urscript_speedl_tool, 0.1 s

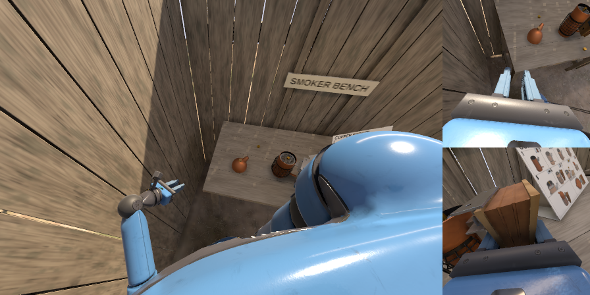R 510 788 414, 51 11 86, 85 10 -51, 58. L -198 648 283, 44 65 62, 81 0 -58, 26. Base. Head -25 52. Camera 904, 0 79 61, 100 0 0

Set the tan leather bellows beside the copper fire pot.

speedl(in_tool([0.000, 0.000, 0.000, 0.00, 0.00, 0.00]), a=5) # right
rq_move(123) # right
speedl(in_tool([0.000, 0.000, 0.000, 0.00, 0.00, 0.00]), a=5) # left
rq_move(184) # left
set_base([0.000, 0.000, 0.00])
set_head([0.00, 0.00])
